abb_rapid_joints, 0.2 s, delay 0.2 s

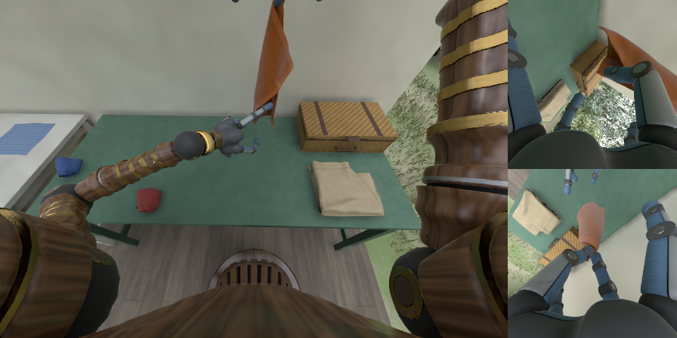R joints 14 123 -86 50 114 -113 40, 760 -61 1432, 0 0 -100, 100 5 0, 0, tips 0 -10 182, 116 0 177, 1 8 183, -115 0 177. L joints 61 60 -96 142 28 -61 -70, 611 23 1059, 67 -57 -48, 74 59 32, 64, tips 0 42 179, 146 0 157, 0 -42 179, -146 0 157. Torso joints 321. Base. Head 0 56. Camera 108 2 1553, 55 0 -83, 1 -100 0
T_ROB_R: MoveAbsJ [13.6,122.6,-85.9,50.4,114.1,-112.9,40.2], vmax, fine, tool0;
T_ROB_R: g_MoveTo 0.0;
T_ROB_R: Set_thumb [0.0,-10.0,181.8];
T_ROB_R: Set_index [115.8,0.0,177.3];
T_ROB_R: Set_middle [0.7,8.2,183.0];
T_ROB_R: Set_ring [-114.9,0.1,176.8];
T_ROB_L: MoveAbsJ [61.4,60.3,-95.7,142.4,28.5,-61.0,-70.3], vmax, fine, tool0;
T_ROB_L: g_MoveTo 64.1;
T_ROB_L: Set_thumb [0.0,42.1,178.6];
T_ROB_L: Set_index [146.2,-0.1,157.5];
T_ROB_L: Set_middle [-0.2,-41.7,178.5];
T_ROB_L: Set_ring [-146.2,0.1,157.4];
Set_torso [320.7];
Set_base [0.0,0.0,0.0];
Set_head [0.3,56.1];

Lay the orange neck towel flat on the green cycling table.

T_ROB_R: MoveAbsJ [12.5,123.5,-87.9,47.8,114.6,-112.7,41.8], vmax, fine, tool0;
T_ROB_R: Set_thumb [0.0,12.0,168.6];
T_ROB_R: Set_index [115.7,0.0,177.4];
T_ROB_R: Set_middle [-0.1,-21.8,165.6];
T_ROB_R: Set_ring [-115.0,0.1,176.7];
T_ROB_L: MoveAbsJ [58.0,54.8,-98.6,142.9,17.1,-61.9,-68.7], vmax, fine, tool0;
T_ROB_L: Set_index [145.6,-0.1,157.3];
T_ROB_L: Set_ring [-146.4,0.0,157.7];
